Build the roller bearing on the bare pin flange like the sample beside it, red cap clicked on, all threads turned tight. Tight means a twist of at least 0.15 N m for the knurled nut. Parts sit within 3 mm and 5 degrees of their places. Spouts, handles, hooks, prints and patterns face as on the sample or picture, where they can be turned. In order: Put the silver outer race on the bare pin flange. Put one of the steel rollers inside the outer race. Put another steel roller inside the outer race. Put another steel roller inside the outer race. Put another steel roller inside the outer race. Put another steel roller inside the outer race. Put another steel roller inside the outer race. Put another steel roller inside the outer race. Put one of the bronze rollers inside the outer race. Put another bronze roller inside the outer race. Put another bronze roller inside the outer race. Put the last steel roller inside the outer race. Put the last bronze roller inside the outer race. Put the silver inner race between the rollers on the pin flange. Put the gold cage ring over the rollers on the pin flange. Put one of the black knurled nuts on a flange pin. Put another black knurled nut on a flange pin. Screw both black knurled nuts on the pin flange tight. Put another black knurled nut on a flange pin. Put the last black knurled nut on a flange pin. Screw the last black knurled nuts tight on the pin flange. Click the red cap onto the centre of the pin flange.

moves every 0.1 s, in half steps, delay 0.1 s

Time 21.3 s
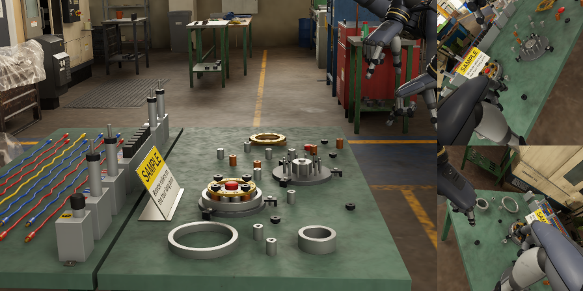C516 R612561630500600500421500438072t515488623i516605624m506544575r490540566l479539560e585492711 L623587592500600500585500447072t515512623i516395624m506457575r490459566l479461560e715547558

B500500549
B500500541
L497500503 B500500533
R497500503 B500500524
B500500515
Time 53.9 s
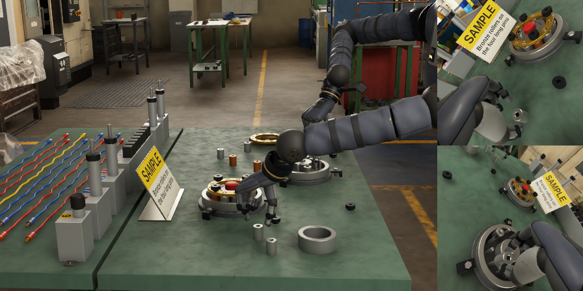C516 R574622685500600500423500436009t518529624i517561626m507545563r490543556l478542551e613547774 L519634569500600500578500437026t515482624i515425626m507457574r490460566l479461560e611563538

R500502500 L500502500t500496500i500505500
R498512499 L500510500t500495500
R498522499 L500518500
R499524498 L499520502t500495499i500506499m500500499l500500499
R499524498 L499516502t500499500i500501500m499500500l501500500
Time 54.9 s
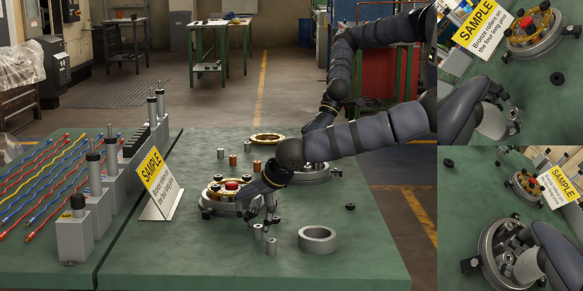C516 R574634684500600500423500436009t518529624i517561626m507545563r490543556l478542551e612555772 L519638569500600500578500437017t515476624i516430625m506457575r490460566l479461559e611566540

hold
hold
R500498500t501512497i501488496 L501504498t500496500i500504500
R500492500t501500500i500499500 L502506499
R500470500t501498500i500501500 L502504501
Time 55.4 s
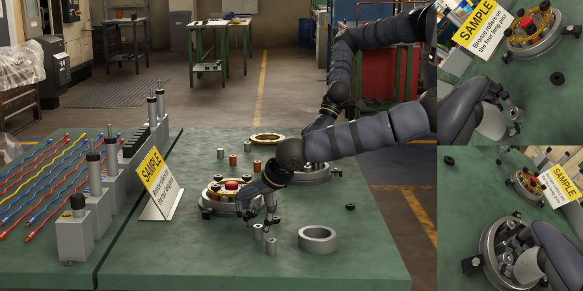C516 R574634684500600500423500436011t518528624i517561626m507545563r490543556l478542551e612554772 L519639569500600500578500437014t515474624i516433625m506457575r490460566l479461559e611566540

R497448503t500498500i500503500e500466508 Lt500497500i500504500
R480448528500504500500t500497500i500504500e508452517 Lt500497500i500504500
R459458555t499493500i500510500m500499503r500499502l500499501e524454526 L500500500t500497500i500504500
R445476576500504500500t498491500i499512500m500499507r500497503l501497503e534462528 Lt500501500i500501500m500500499
R437490584500506500500t498494500i499509499m500498507r500498506l500499504 Lt501492498i501508498m500500498r500500499l500500499
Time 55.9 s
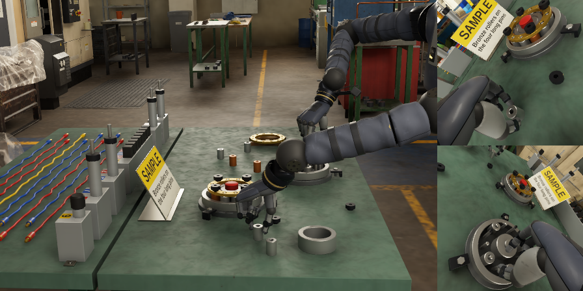C516 R566623695500600500422500438022t517521624i517571626m507544566r490541558l478541552e617544778 L519639569500600500578500437011t515472624i516436626m506457575r490460566l479461559e611566540

R434498587500506500500t498497500m500499507r500499504l500499503 Lt501483495i502516494m500500497r500500497l500500498
R434498587500504500500i499501500m500500505r500500503l500499506 L500498500t502477493i503521492m500500497l500500497
R436498588500504500500t499500500i499501500r500500502 L501488498m500500497r500500497
R436498588500504500500r500500502 L502472501t502478492m500500497r500500497l501499497e501480488
R436500588500506500500m500500501r500500502 L504448509500508500500i504520492m500500497r500500497e501470484
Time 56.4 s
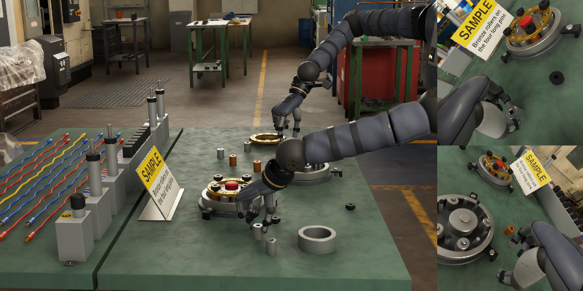C516 R550622716500600500419500441027t515518624i515575626m507543573r490540563l478539559e621538780 L519637569500600500578500437008t515470624i515438625m507456571r490460562l479461556e611564539

R436500588500506500500r500500502 L507428525500516500500m500500497r500500497l501499498e503466482
R436500588500504500500r500500502 L520434554500518500500m500500497r500500497l500500498
R436504586502504501500r500500502 L531452582500520500500
R439514584502504501500 L537474596500520500500t503479493i502521492m500500497r500499497l500500498
R440526581500504500500 L536488602500518500500
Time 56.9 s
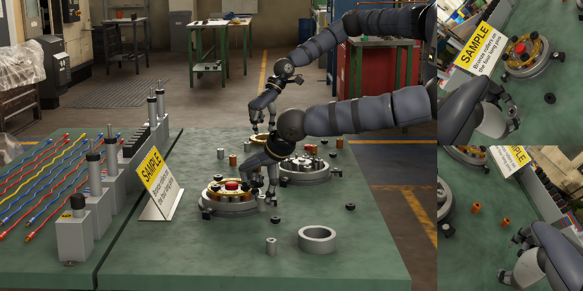C516 R532623741500600500416500445027t515518624i515576625m507543574r490540566l478539559e617541778 L525622583499600500567500426008t515470624i517437625m507456567r491460558l479460553e611558536

R452548565499504502500 L538496602501518498500e481498515
R467560545501504502500 L538498602501520498500m500499498r499499499l500499499
R485542525502504501500 L538500602500520500500
L538500602500518500500
L540498601502518501500r500498499l500499499
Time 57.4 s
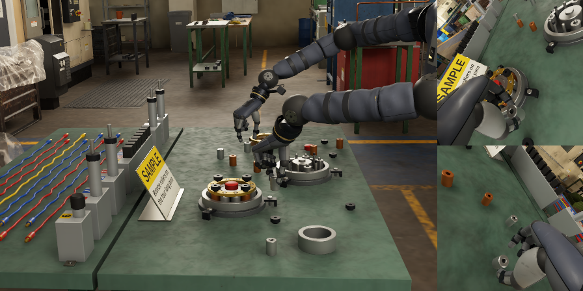C516 R522634754501600500414500448027t515518624i515576625m507543574r490540566l478539559e612550773 L535622611500600500553500415008t515470624i517437625m507455563r490458556l479459551e606560542

L540498601502518501500e471506537
R500500500 L538500602501518498500e467504545
L537498604500520500500e465506550
L538498602500520500500
L538498600500518500500
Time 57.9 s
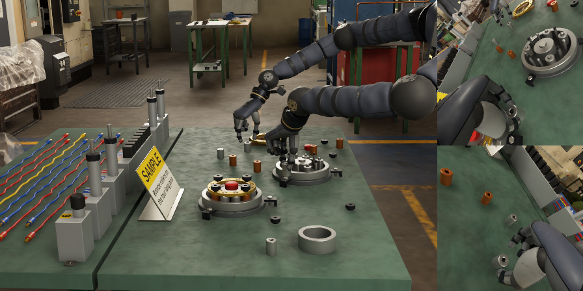C516 R522634754500600500414500448027t515518624i515576625m507543574r490540566l478539559e612550773 L546622643500600500535500406008t515470624i517437625m507455563r490457556l478458550e597562554

L538498600502518501500t504479493
L538498600502518501500
L533500588500518500500
L527500572500518500500e480502557
L515500542e486496534
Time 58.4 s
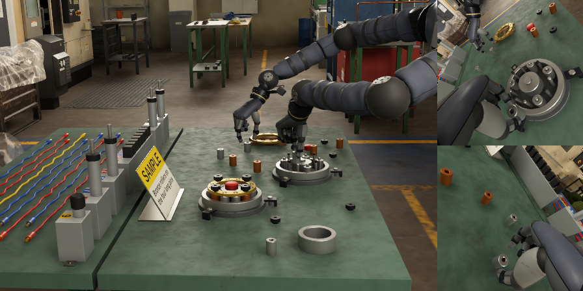C516 R522634754500600500414500448027t515518624i515576625m507543574r490540566l478539559e612550773 L555622666500600500520500402008t516470624i517437625m507455563r490457556l478458550e590564572

L505498512500504500500
hold
L501498498502500501500
hold
R500502500t500504500i500496500 L500500500
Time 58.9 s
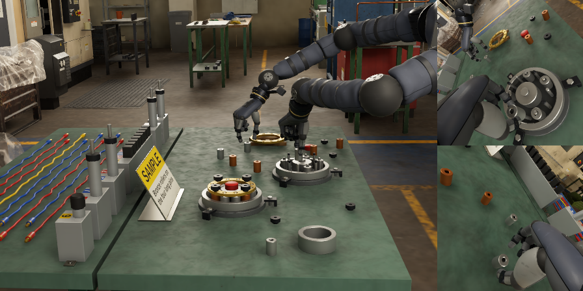C516 R522634753500600500414500448027t515518624i515576625m507543574r490540566l478539559e612550773 L556622670500600500517501401008t516470624i517437625m507455563r490457556l478458550e589564573

R500510500t500505500i500495500 L498510499
R500518500t500505500i500495500e491508493 L496520499
R500520500t500504499i500496499e496506493 L499522498
R500514500t500510498i501490498m500500498r500500498l501501498 L501524498
R500508500t500502500i500497500m499500500r499500500l501500500 L500532500
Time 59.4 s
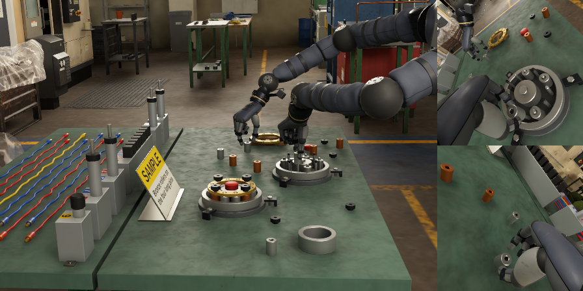C516 R522638754500600500414500448015t515525624i515568625m507543574r490540566l478539559e611552772 L556626669500600501517501401008t516470624i517437625m507455563r490457556l478458550e590566574

Rt500506499i501493499m500500498r500500498l501500499 L502540501
R500500500t499496501i499505501m500500502r500500501l500500501 L502534499
Rl500500501 L501524498
Rt499495501 L500512500
Rt500498500
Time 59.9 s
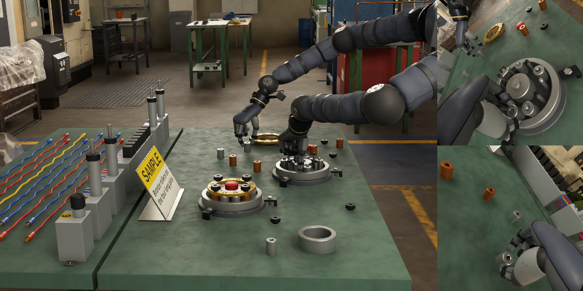C516 R522638754500600500414500448016t515525624i515569625m507543574r490540566l479539559e611552771 L556634669500600500517501401008t516470624i517437625m507455563r490457556l478458550e592570575

hold
hold
R500502500t500504500i500496500 Lt503484495i501516495
R500504500i500495500 L500490500t501494499i500505499
Rt500504500i500495500 L500468500t500501500i500499500
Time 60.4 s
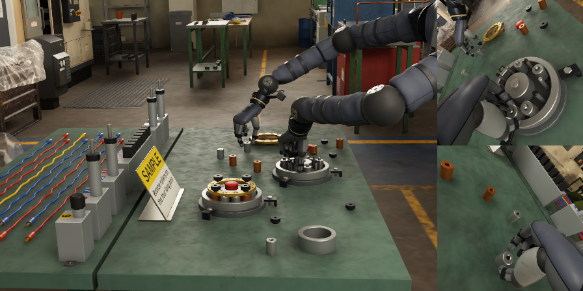C516 R522639754500600500414500448015t515525624i515568625m507543575r490540566l479539559e611553771 L556634670500600500517500401009t517470624i517437625m507455563r490457556l478458550e592570575

Rt500504500i500495500 L498450493500498500500t499502500i501498500
Ri500495500 L492456462500490500500t500503500i501497500
Rt500499500i500499500 L483470427498482499500t500504500i501497500
Rt501507498i502491497m500500498r500500499l500500499 L477486404500480500500t499509500i499491500m500501505r500502504l500501503e521480425
Rt502516495i503484494m500500497r500500497l501500497 L473496397500480500500t499508500i498492500m500500506
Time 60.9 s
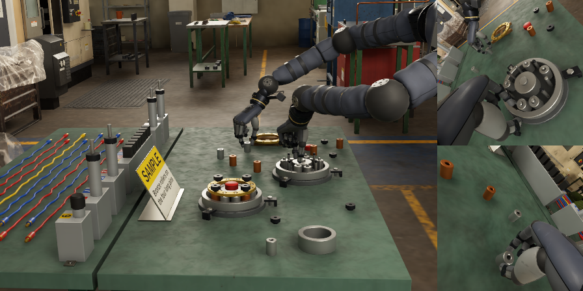C516 R522639754500600500414500448011t515527624i515564626m507543575r490540566l479539559e611553771 L553624659500600500526500403015t516474624i518433626m507455563r490457556l478458550e594564562

Rt502523492i503479492 L474500395501480498500t499506500m500500506r500502507l501502506
R502496501m500500497r500500497 L474500395501478498500m500500506l500501503
R502486501t502522493m500500497r500500497l501500497 L474500395500478500500i499499500m500501505r500500502
R502474499500498500500m500500497 L474500395500480500500r500500502l500500502
R504452493500488500500m500500497r500500497 L474500393498480499500r500500502e538482448
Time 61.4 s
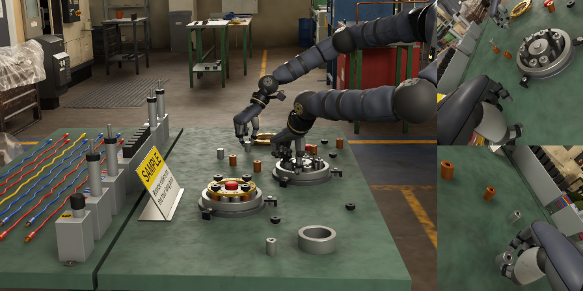C516 R522637754500600500415500448008t515529624i515562625m507544570r490540562l479539555e611551772 L546624630500600501545501411025t515481624i515425626m507457573r490459563l478460556e605562544

R509434482500480500500m500500497r500500497l500500498 L474500395498478499500e536480452
R527434458500476500500 L474500395500478500500r500500502l500500502e535482458
R545450430500474500500m500500497r500501497l500501498 L474500395500480500500
R556470414500476500500e522472519 L474498395500480500500r500501501
R557486408498476499500m500500497e510480509 L474500395500478500500l501500501
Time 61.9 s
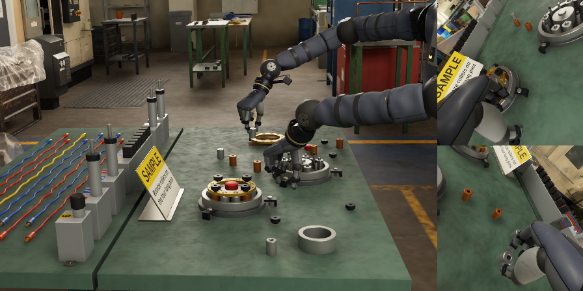C516 R530623742500600501427500432008t515530624i515562625m507544566r490540558l479540552e617543778 L538624600500600500562500421026t515481624i515425626m507457574r490459566l478461559e614558533

R557494408499474498500 L472500394500478500500
R557498408500474500500m500501498r499501499l500501499 L472500394500480500500
R558502406500476500500 L474504395498480499500
R558500406498476499500 L474502395498478501500
R558498406498474499500t503522493r500502499l500501500e480496488 L474510395500478500500
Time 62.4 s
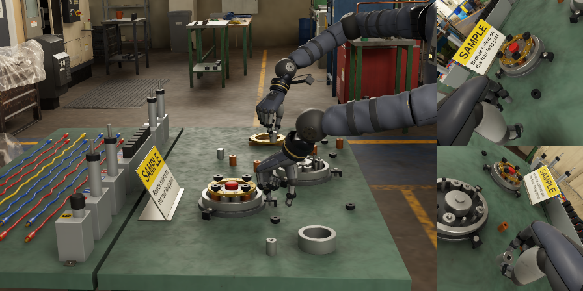C516 R546622716500600501445500417009t515530624i515562625m507545563r490541556l479541551e617541778 L531624571500600500576500435026t515481624i515425626m507457574r490460566l479461560e620556528

R557500410501474498500e475494485 L476520400500480500500
R546500426501476498500e474498482 L481538422500480500500
R534500445498478499500 L484550446500480500500
R519500470498486499500 L493536473498488501500
R509500492 L498510493498496501500
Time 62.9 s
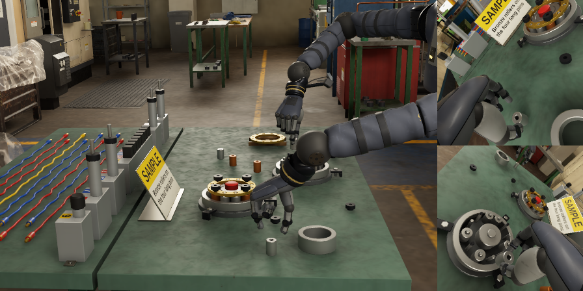C516 R558622696500600500465500406009t515530624i515562625m507545563r490543556l478542551e611541774 L525634549501600501587500451026t515481624i515425626m507457574r490460566l479461560e620560530

R502498501
hold
R500500500 L500502500t500496500i500505500
R500510500 L500512500
R501520502 L501520502t500496500
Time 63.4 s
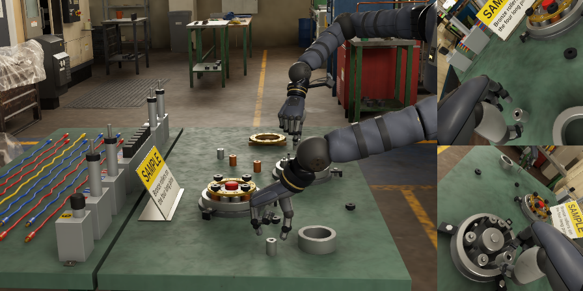C516 R558622696500600500465500406009t515530624i515562625m507545563r490543556l478542551e611541774 L525634549500600500587500452023t515480624i515427626m507457574r490460566l479461560e620561530

R501522502 L501518502i500504499
R500524500 L499514502t500492499i501509498m500500498r500500498l500500498
R501532498 Lt500499500i500502500m499500501r499500500l500501500
R500540500 Lt500495499i500505499m500500499r500500499l500500499
R502536501 Lt499503501i499495501m500500502r500500501l500500501
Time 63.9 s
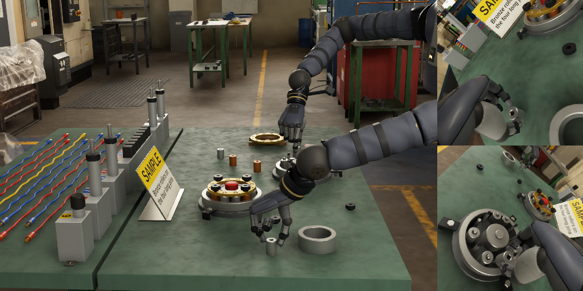C516 R559631696500600500465500406009t515530624i515562625m507545563r490543556l478542551e610545772 L525638549500600500587500452014t515474624i516434625m506457573r490460565l479461559e619563531

R500524500 L502500501
R500510500
Lt500501500
hold
hold
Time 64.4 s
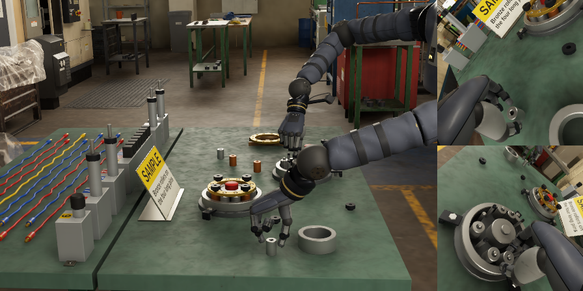C516 R559635696500600500465500406009t515530624i515562625m507545563r490543556l478542551e609547772 L525638549500600500587500452018t515476624i515430625m507457575r490460566l479461559e619563531

R500498500t501511497i501489497 L500502500t500494500i500505500
R500492500t501500500i500499500 L500504500
R500470500t500498500i500501500e504478507 Li500505500
R503450505t500497500i500502500e511470513 Lt500500499i500505500
R513454527500506500500t500497500i500503500e532470528 Lt500501500i500506500
R528474554500514500500t500493500i500508500m500500502r500499502l500499501 Lt501492498i501508498m500500499l500500499
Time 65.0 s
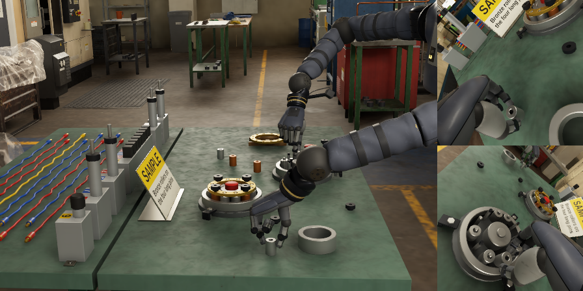C516 R559627697500600500465500406013t515527624i515565625m507545563r490543556l478542551e613542775 L525639549500600500587500452011t515472624i515436626m507457575r490460566l479461559e619563532

R538488577500518500500t500492500i500510500m500499506r500497503l500499503 Lt502482495i503514495m500500497r500500497l500500497
R544496594500516500500r500498506l500499503 Lt503474492i504519492l501500497
R547500599500516500500t500496500m499500506r500499504l501499506 Lt502476492m500500497r500500497
R547504599501516498500m499500506r500500503l501499505 L500498500i502521492m500500497r500500497l501499498
R545514596501516498500r500500502 L500488500i502522491m500500497l501499498
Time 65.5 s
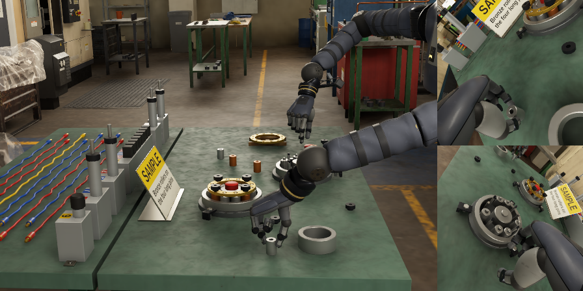C516 R571625723500600500449500414026t515519624i515575625m506544571r490540562l479540557e637539787 L525639549500600500587500452008t514469624i516437625m507457571r490460562l479460556e619563532

R543524589500516500500r500500502l500499502 L500472500t504478493m500500497r500500497l500500498
R531536567500516500500r500500502 L501444498i504521492m500500497r500500497l500500498e507466481
R518544538500516500500m500500501r500500502 L501426498
R508530517r500500502 L498448499m500500497r500499497l500499498
Rr500500502
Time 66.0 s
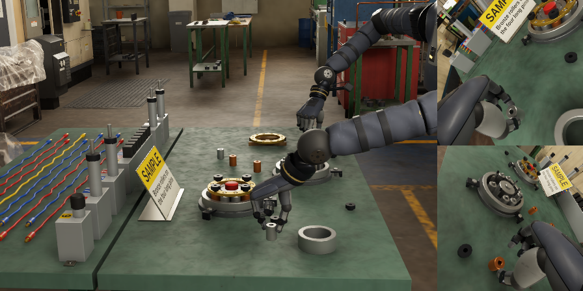C516 R579634739500600500438500422026t515518624i515575625m506543574r490540565l478539559e648539790 L525626549500600500588500452008t515470624i517437625m507457566r490460558l479460553e621556528

L500498500m500500497l500499498
hold
R502502501t500504500i500496500 L503494505m500499498r499499499l500499499
R502510501500502500500t500505500i500495500 L511474526500502500500
R502520499i500495500 L520456554500506500500
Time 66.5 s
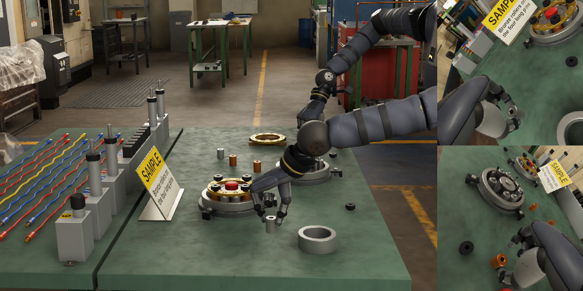C516 R579634739500600500438500422024t515520624i515574625m506543574r490540566l478539559e648539789 L526625550500600500587500451008t515470624i517437625m507456563r490459556l478458551e622555527

R501522498t500504500i500495500 L530462579500508500500t504478492m500499500r500498499
R500518500t500504500i500495500 L538482594500508500500
R500510500i500495500 L540494601500508500500
R500504500t500504500i500495500 L538496602500508500500e493494502
Rt500504500i500495500 L538498602502508499500
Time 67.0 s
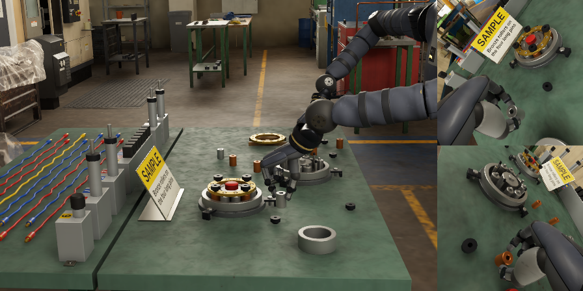C516 R579639738500600500437500422014t515526624i516566626m506543574r490540566l478539559e645541789 L536618577499600499583500444009t516470624i517437625m507455563r490457556l478458551e623552525

Rt500504500i500495500 L539498603502508499500
Rt500499500i500494500 L539500603500508500500
Rt500507498i501492497m500500499r500500499 L539500603500508500500
Rt501516495i502484494m500500497r500500497l501501498 L540500601501508498500
Rt502525492i503480491 L540500601500510500500
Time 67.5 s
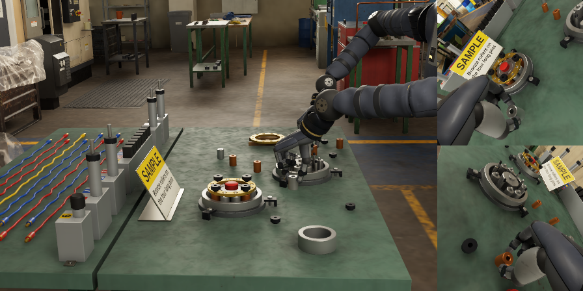C516 R579639738500600500437500422011t515527624i516561625m506544574r490540565l478539559e645541789 L546618602500600500579500439009t516470624i517437625m507455563r490457556l478458551e617556530

Rm500500497r500500497l501501497 L538498602500510500500e463518535
Ri504480492m500500497r500500497 L538498602500508500500e459520542
R502488501m500500497l500500498 L540500601500508500500e459526549
R500474500500496500500m500500497r500500497l500500498 L540500601500508500500e458524553
R497448495500484500500 L540498601502508501500
